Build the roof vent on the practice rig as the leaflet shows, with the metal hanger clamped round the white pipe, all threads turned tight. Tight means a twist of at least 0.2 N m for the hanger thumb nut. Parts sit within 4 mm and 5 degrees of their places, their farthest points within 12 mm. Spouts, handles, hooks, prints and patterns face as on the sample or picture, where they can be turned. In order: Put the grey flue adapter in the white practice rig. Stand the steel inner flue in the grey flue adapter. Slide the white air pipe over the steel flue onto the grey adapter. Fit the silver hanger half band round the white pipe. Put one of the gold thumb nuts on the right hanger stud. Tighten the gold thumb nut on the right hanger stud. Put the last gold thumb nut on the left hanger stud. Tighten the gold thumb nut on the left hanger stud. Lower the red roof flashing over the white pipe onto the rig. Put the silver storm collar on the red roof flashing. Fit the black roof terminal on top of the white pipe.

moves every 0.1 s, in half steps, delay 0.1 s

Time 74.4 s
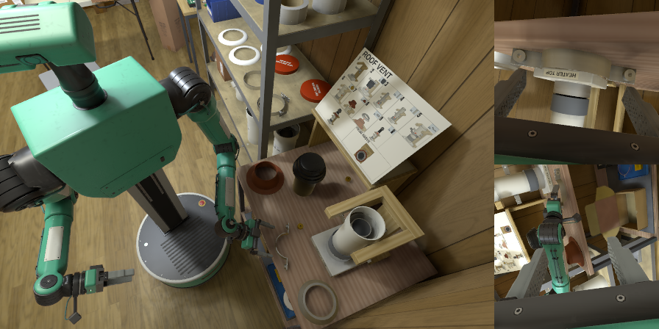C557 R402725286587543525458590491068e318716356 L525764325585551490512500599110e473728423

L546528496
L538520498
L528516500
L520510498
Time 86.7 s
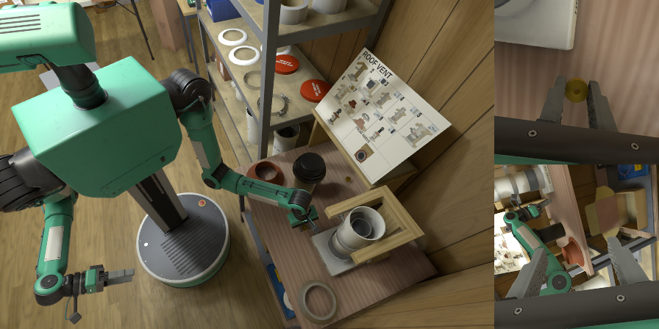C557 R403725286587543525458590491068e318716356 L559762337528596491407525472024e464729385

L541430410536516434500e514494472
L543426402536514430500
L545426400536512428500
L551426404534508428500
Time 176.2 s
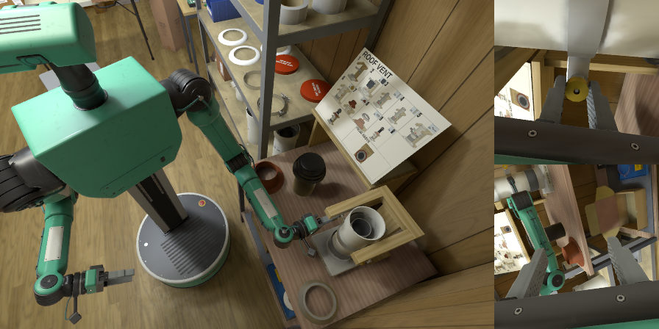C557 R403725285587543525458590491068e318716356 L582726338593500536496599510025e486726400

L498500502574500528500
L498500502582500531500
L498500502582500531500
L498500502582500531500
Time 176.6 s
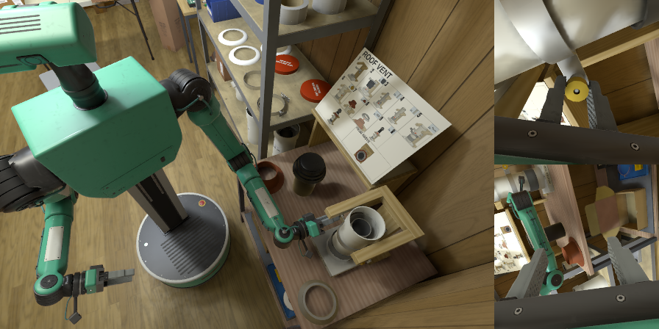C557 R403726286587543525458590491068e318716356 L582726338593500537477578558025e488725401

L498500502582500531500e524490510
L498500502582500531500
L498500502574500528500
L498500502558500522500
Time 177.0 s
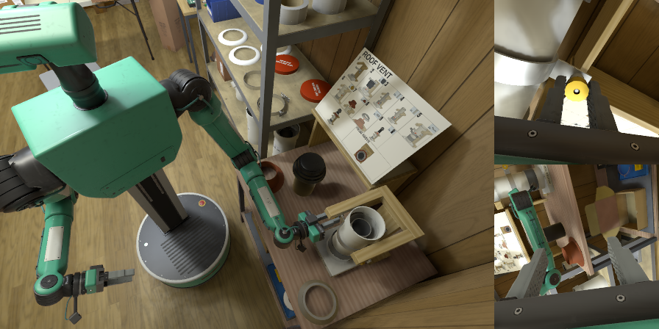C557 R403725286587543525458590491068e318716356 L582726338593500537464526590025e493723403

L498500502544500518500
L498500502540500516500
L498500502538500516500
L498500502538500516500
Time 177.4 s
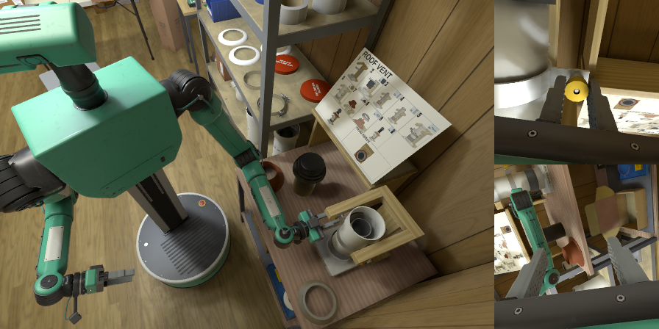C557 R403726286587543525458590491068e318716356 L582726338593500537463490592025e495722404

L498500502540500516500
L498500502540500516500
L498500502534500514500
L498498502494500498500
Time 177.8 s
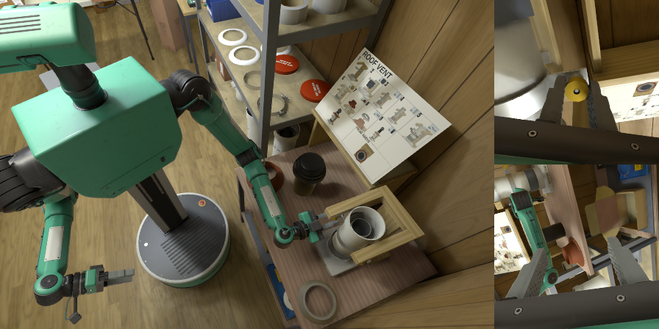C557 R403726286587543525458590491068e318716356 L582726338593500537466461586025e497721405

hold
hold
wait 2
L498496502506500502500
L498496502514500504500
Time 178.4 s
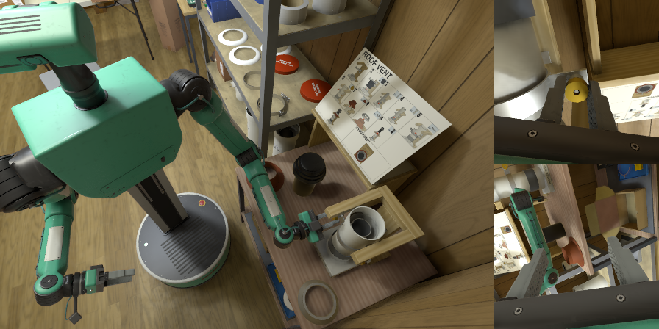C557 R403725286587543525458590491068e318716356 L582727338593500537465466588024e497721405

hold
hold
hold
L498496502504500500514
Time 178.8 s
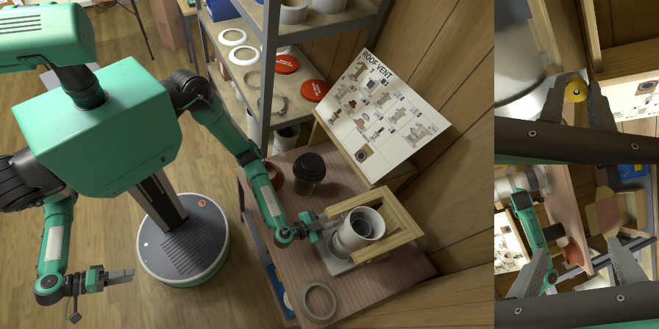C557 R403725286587543525458590491068e318716356 L582727338593500537466461586024e497721405

hold
hold
hold
L488500496
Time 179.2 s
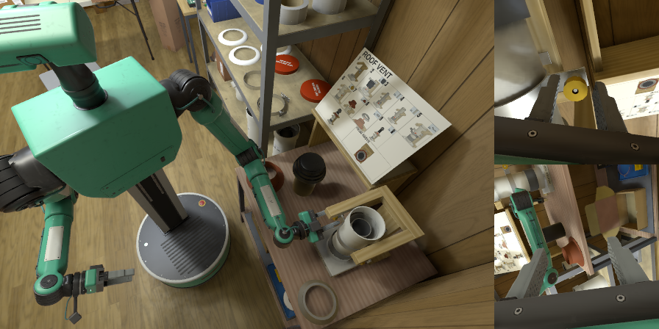C557 R402725286587543525458590491068e318716356 L582726339593500537466460585039e498721405

L468500490
L446502488486502502500
L428508492462502506500
L424514506440502508505
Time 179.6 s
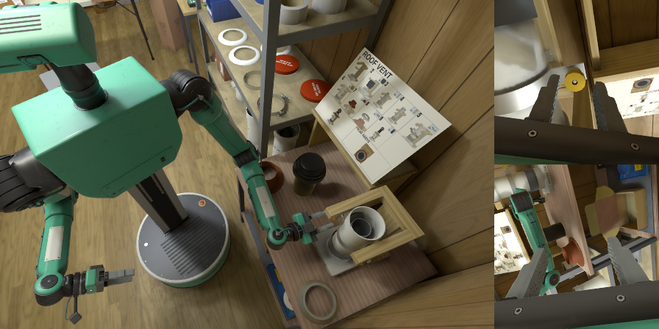C557 R403726285587543525458590492068e318716356 L574727336593503536467466588039e495722405

L430520522428500510500
L442524536424496512504
L450526544424492514500
L456526552424488514504
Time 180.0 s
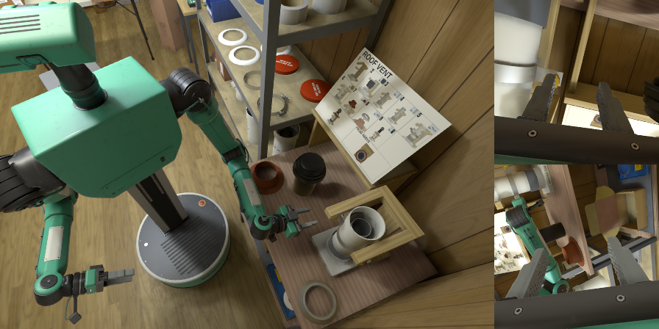C557 R402725286587543525458590491068e318716356 L560732341592528528467513594048e481727412

L460526556424486514500
L464524558426482514505
L464524560426480516500
L464526562428476518504
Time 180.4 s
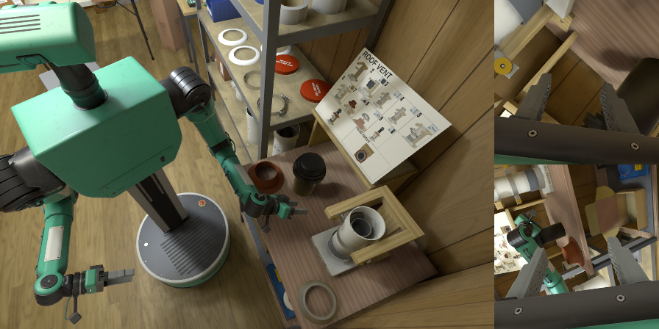C557 R402725286587543525458590491068e318716356 L552737353585550516454555570057e465729424

L464526564430474520500
L464526564430472522508
L462526564432470522500
L462524566434468524500
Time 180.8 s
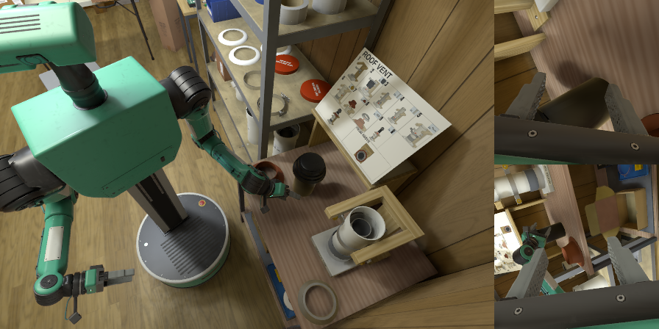C557 R402725286587543525458590491068e318716356 L544743366575567500435573524069e447726435

L464520568434466526500
L464514570436464528500
L464510572438462530500
L462504576442460532500e430464528
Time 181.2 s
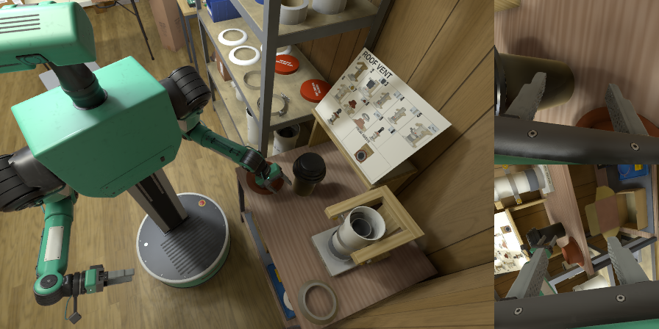C557 R402725286587543525458590491068e318716356 L536747381563576483423558472069e429720443

L459502582444458534500e432460528
L453504584448458534500e434456530
L451512584456460534500e438454526
L454518572466466530500e450462518
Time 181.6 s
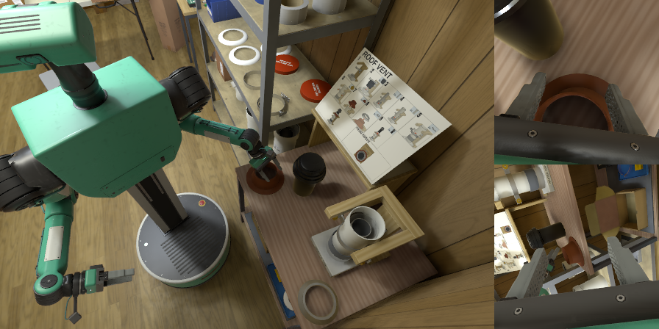C557 R402725286587543525458590491068e318716356 L527748398551580468428519433069e414711450

L468520550478476520500e466474510
L482516526488488512500e482486504
L492508510
hold
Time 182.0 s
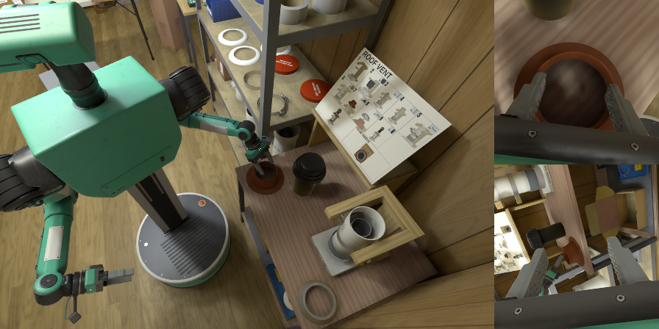C557 R402725286587543525458590491068e318716356 L521752408545581464438499421069e406705452

L500500500500500500500
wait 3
L502500498
L502500496
hold
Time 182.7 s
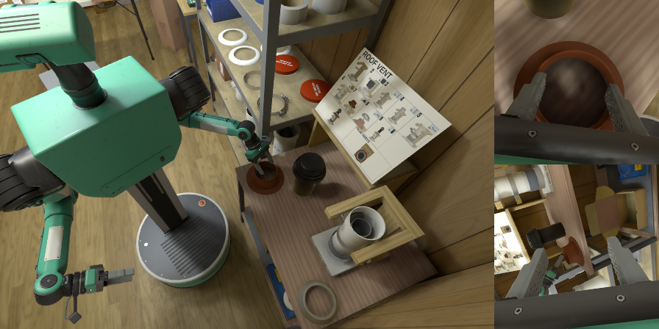C557 R402725286587543525458590491068e318716356 L521752408545581463438499421069e406705452

hold
L500500500
hold
L500502500
L498514500
L496528500
L496532500
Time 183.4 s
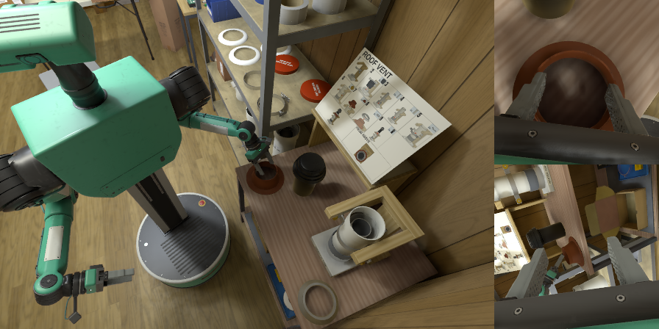C557 R402725286587543525458590491068e318716356 L521753407545581464438499422069e406705452

L498528498500500500513
L500516498
L500506500
hold
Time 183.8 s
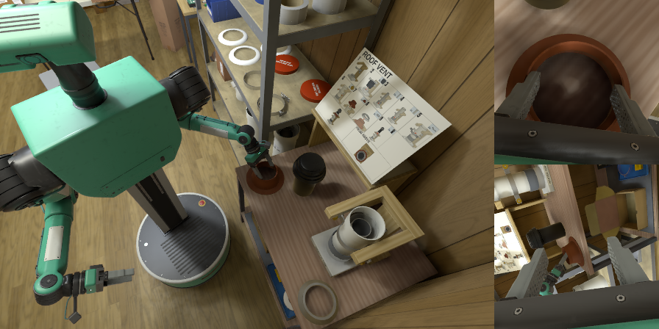C557 R402725286587543525458590491068e318716356 L520759407545581463438499422081e406706451

L500500500500500502506
hold
L500498500500500500511
L500496500
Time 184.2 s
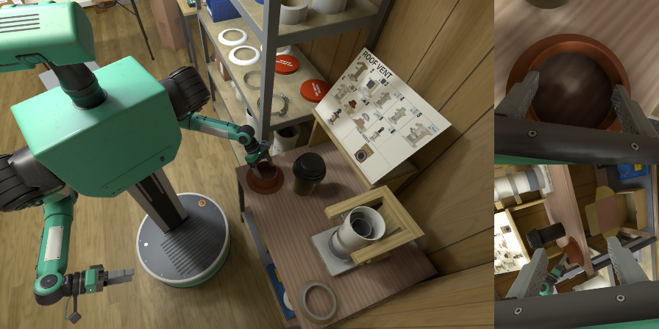C557 R402725286587543525458590491068e318716356 L520759407545581463438499422084e406706451

L500492500
L502482500
L500474500
L500474500
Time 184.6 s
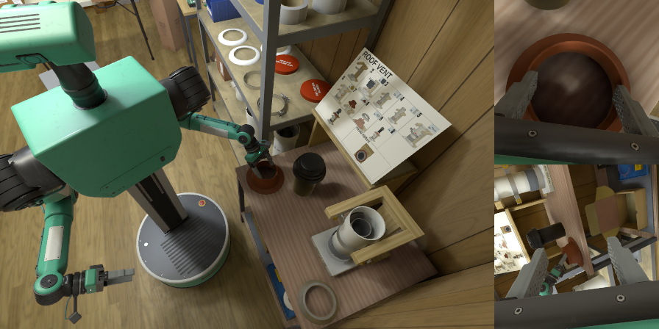C557 R402725286587543525458590491068e318716356 L520757407545581464438499422087e406705451

L500478500
L500486500
hold
hold
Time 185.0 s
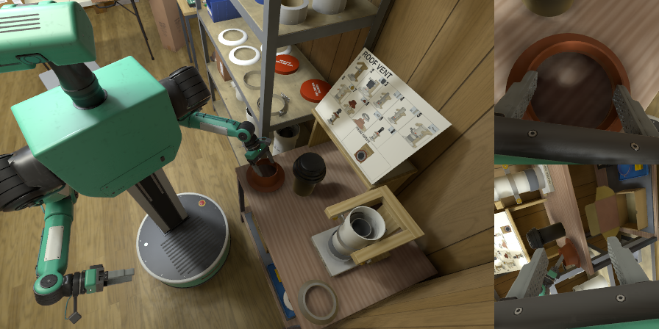C557 R402725286587543525458590491068e318716356 L520753408545581464438499422087e406705453

hold
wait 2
L504490478498504504500e514514494
L508480454496506508500
L516466426492510512500
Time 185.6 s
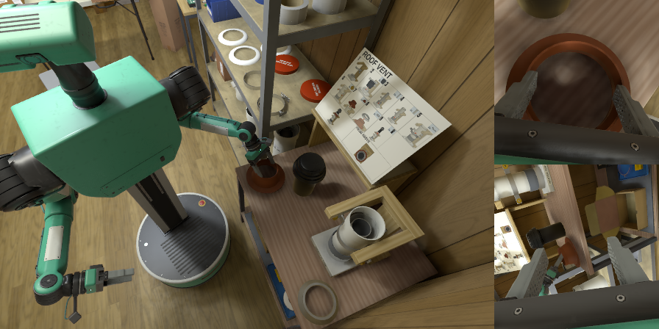C557 R402725286587543525458590491068e318716356 L521752405543582462437497423087e407706452

L523456404486514516500
L529448392484516520500
L531440388482516520500
L533430392482516518500e626548465
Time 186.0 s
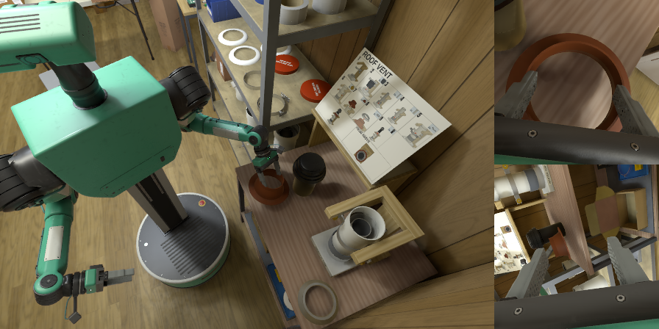C557 R402725286587543525458590491068e318716356 L526743384528582451431482430087e425715451

L531424396484516514500e626542455
L529416400486516510500e624532451
L527412404486514508500e620522445
L523406408486512506500e616516437
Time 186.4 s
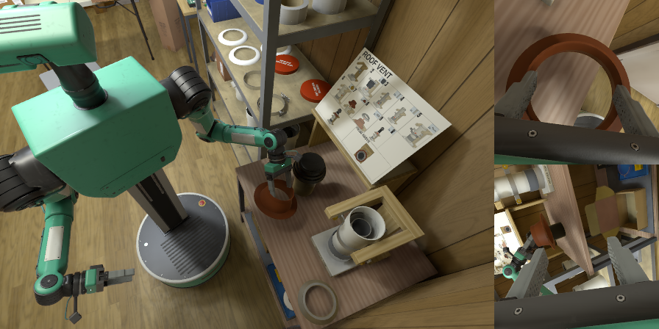C557 R403725286587543525458590491068e318716356 L533726362514578439426467441087e451723443

L519404412488512504500e610510433
L515398414490512500500e606502429
L511396416490510496500e602492425
L507392420490510494500e612476451
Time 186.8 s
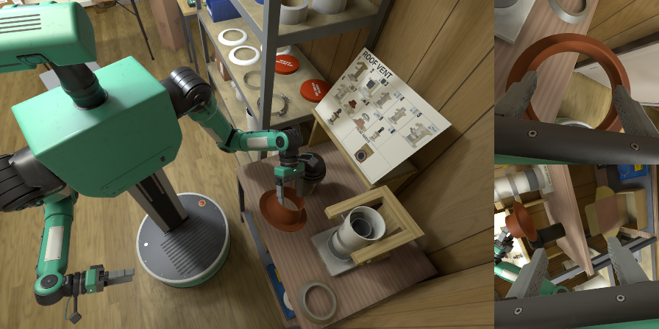C557 R403725286587543525458590491068e318716356 L537706343507573432422462450087e476725429

L506392424490508494500e616464459
L512390430492508490500e618452457
L520390432494508486500e620438459
L546400442498508482500e616428457
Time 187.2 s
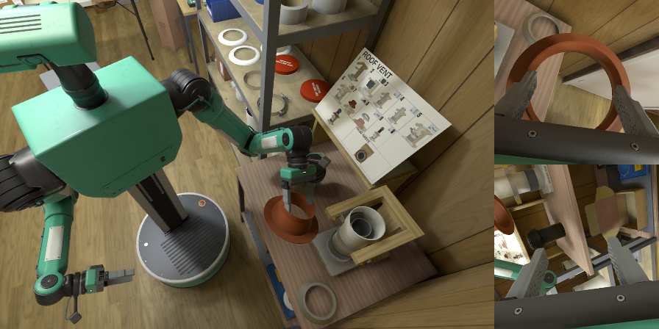C557 R403725286587543525458590491068e318716356 L540684327507569428417464457087e500718418

L574416454504508480500e602428453
L600440469510508478500e586428461
L618464481514506480500
L628486493516506482500
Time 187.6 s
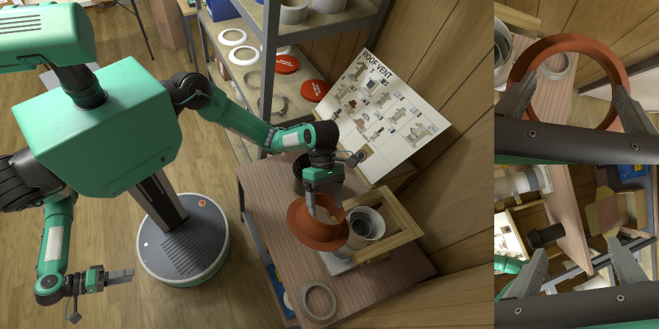C557 R403725285587543525458590491068e318716356 L557668318513572432410479461087e523703409

L628502499518504484500
L620512503520504486500
L606518503518504488500
L578518503514502492500
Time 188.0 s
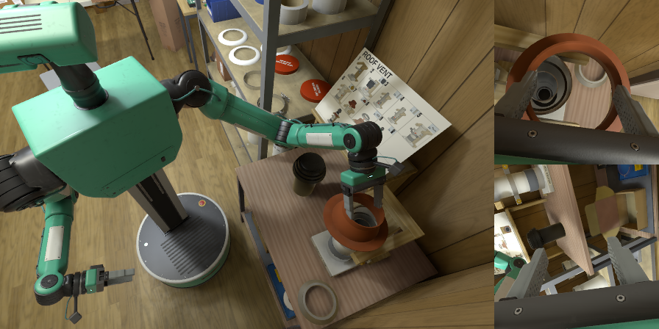C557 R403725286587543525458590491068e318716356 L584669318518579442408493462087e534689407

L550514502510500496500
L522506502
L504500502500500498500
hold
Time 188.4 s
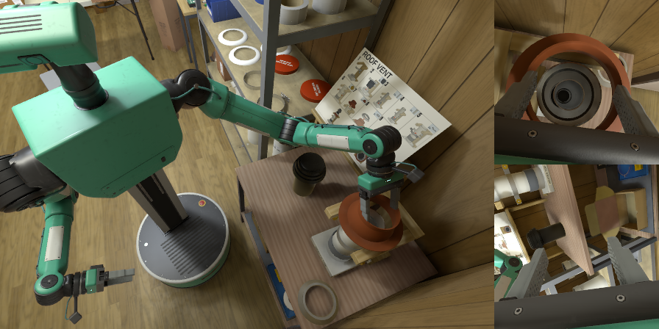C557 R403725286587543525458590491068e318716356 L594672318519582446407498463087e538684405

hold
hold
L496500500
L496512500
L494526500500500498500
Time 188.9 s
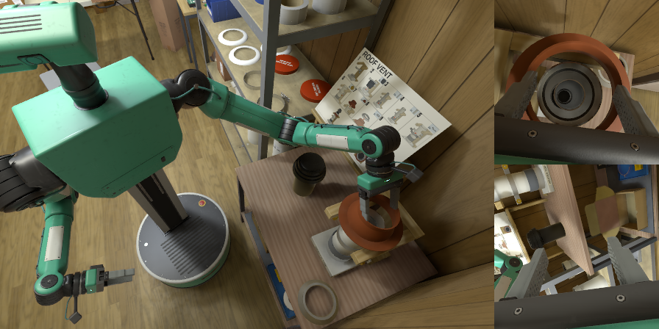C557 R403725286587543525458590491068e318716356 L594672318520582446407498463087e537685406

L494538500
L496540502
L498530502
L498518500
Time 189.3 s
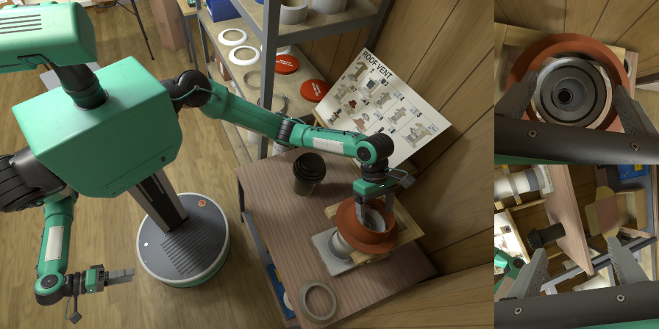C557 R403725286587543525458590491068e318716356 L593680318521582446407499463087e535688408

hold
L496502500
hold
hold
hold
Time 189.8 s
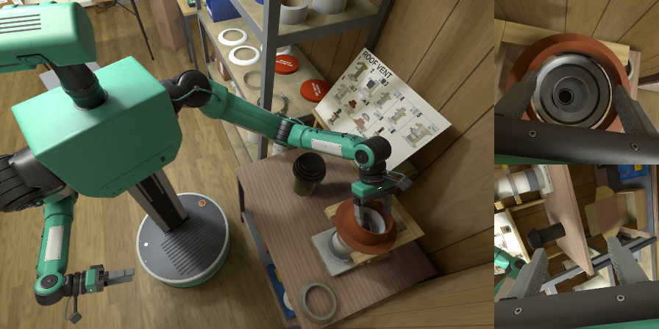C557 R403725286587543525458590491068e318716356 L593682318521582446407499463087e534689409

hold
L496502500500500502490
L496502500500500502490
L496502500500500500490
L498498500500500500491
hold
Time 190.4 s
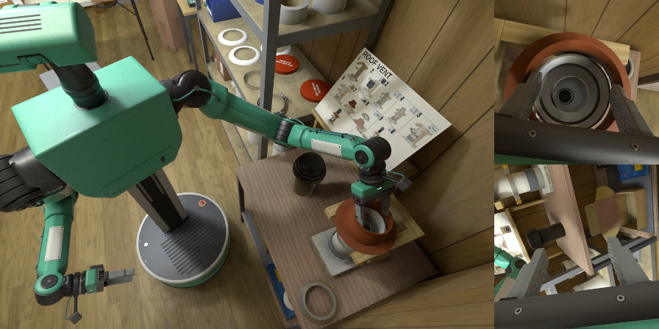C557 R403725286587543525458590491068e318716356 L593683318521582446407499463077e534689409

hold
L496492502
L496474504
L492454502
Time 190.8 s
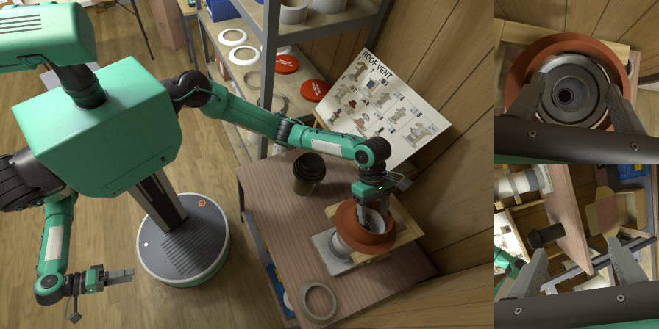C557 R403725286587543525458590491068e318716356 L593682318521582446407499463068e534689409

L478448490500498496500
L462454470500496494500e504498468
L442474444498496492500
L428494426498496492500
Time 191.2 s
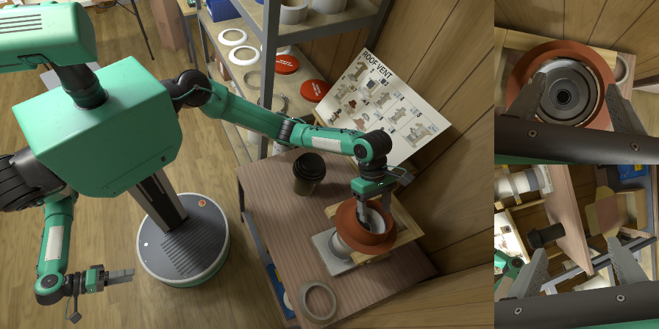C557 R403725286587543525458590491068e318716356 L589673316523581447408501461068e536687405

L423516420500496494500
L428532424500494496500
L436554432498494498500
L444570442498492498500
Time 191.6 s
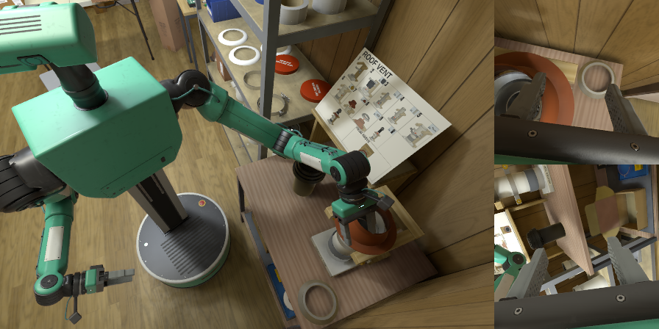C557 R403725286587543525458590491068e318716356 L575676300529580447409505458068e532692395

L452586454498492500500
L460594460500494502500
L470600466500494502500
L476602470500492502500
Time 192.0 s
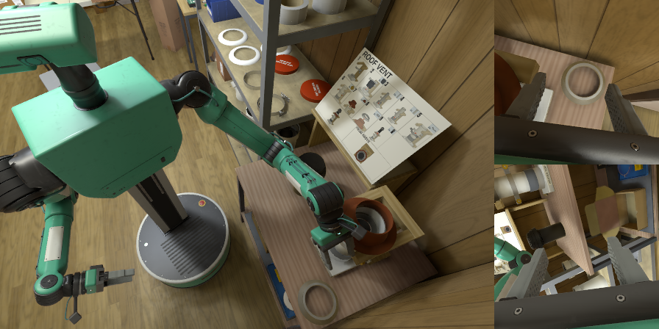C557 R403725286587543525458590491068e318716356 L565694289532580448412505453068e524701392

L484606476498492504500
L488608478498494504500
L494608482500492502500
L496608484500492502500
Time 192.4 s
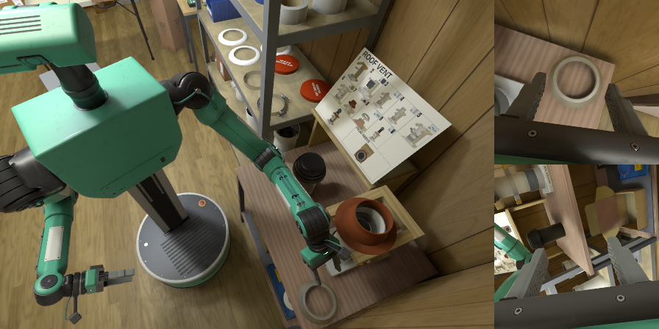C557 R403725286587543525458590491068e318716356 L562714283532580450414502449068e516709391

L498608484500492504500
L500606484500492504500
L500604484500494502500
L500594486500494502500
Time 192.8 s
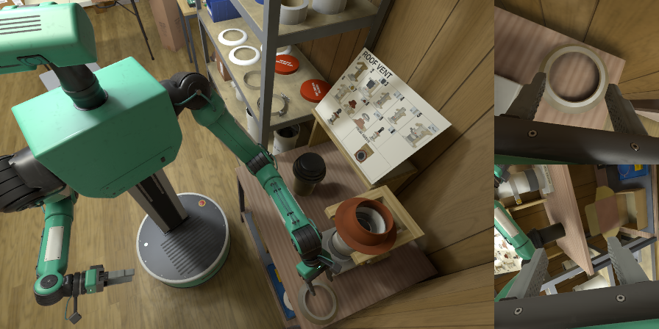C557 R403725286587543525458590491068e318716356 L562741279533581452418500443068e508714389

L500570490
L500546494500496500500
L500522498
hold
